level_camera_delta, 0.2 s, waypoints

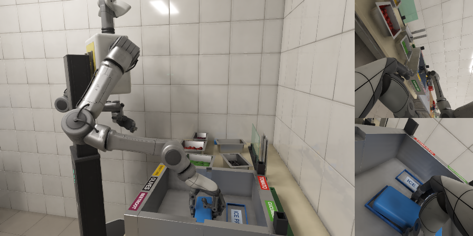R 94 464 670, 0 100 0, 99 0 -13, 54, tips 11 7 134, 26 77 136, 6 78 135, -11 44 71. L -301 275 1213, -7 -24 -97, -89 -43 16, 104, tips 9 10 133, 25 -112 135, 6 -113 135, -11 -113 131. Base. Camera 490, 0 21 98, 100 1 0

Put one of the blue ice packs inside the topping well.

R499498500500500500482t501519499i499493498m500492498r500500497 L500500500500500500500t500500500i500500500m500500500 B500500500
